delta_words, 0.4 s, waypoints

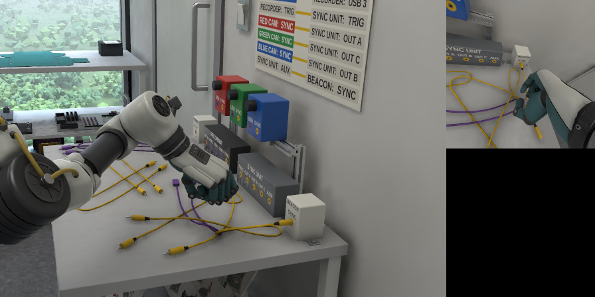R -10 426 947, 6 97 25, 98 -1 -21, 7, tips 18 32 106, 18 63 108, 6 44 74, -10 41 66, -22 39 59. Base. Camera 494, 1 31 95, 100 -3 0

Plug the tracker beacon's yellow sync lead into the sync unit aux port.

R left 44 down 5 away 13 tipnear 6 ccw 33 tipleft 2 close 1t500500500i500500500m500500500r500500500l500500499
